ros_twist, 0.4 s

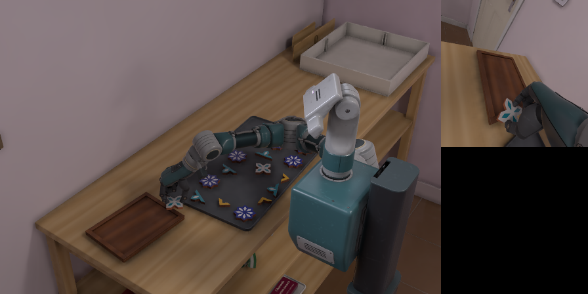R 551 48 903, 1 2 -100, 77 64 2, 19, tips 14 22 124, 15 66 125, 6 45 63, -10 43 56, -22 42 51. Base. Camera -396 1088 2091, 48 -66 -58, -81 -59 0

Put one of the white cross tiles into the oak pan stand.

twist: {linear: {x: 0.094, y: 0.239, z: -0.002}, angular: {x: -0.01, y: 0.00, z: 0.00}}
gripper: {position: 0.004}
thumb: {thumb_x: 0.000, thumb_y: 0.000, thumb_z: 0.000}
index: {index_x: 0.000, index_y: 0.000, index_z: 0.000}
middle: {middle_x: 0.000, middle_y: 0.000, middle_z: 0.000}
ring: {ring_x: 0.000, ring_y: 0.000, ring_z: 0.000}
little: {little_x: 0.000, little_y: 0.000, little_z: 0.000}
cmd_vel: {linear: {x: 0.000, y: 0.000}, angular: {z: 0.000}}
